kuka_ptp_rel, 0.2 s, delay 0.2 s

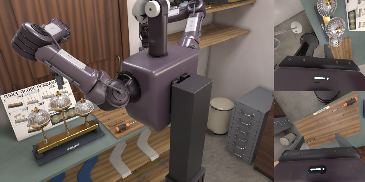R joints -24 129 23 109 -76 32 157, 424 -369 364, -7 -3 -100, 48 88 -6, 110. L joints 146 35 -132 103 -77 41 17, 473 217 441, 0 0 -100, 79 -62 0, 32. Torso joints 857. Base. Camera -470 638 933, 62 -61 -49, -72 -69 -4

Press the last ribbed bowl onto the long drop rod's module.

END
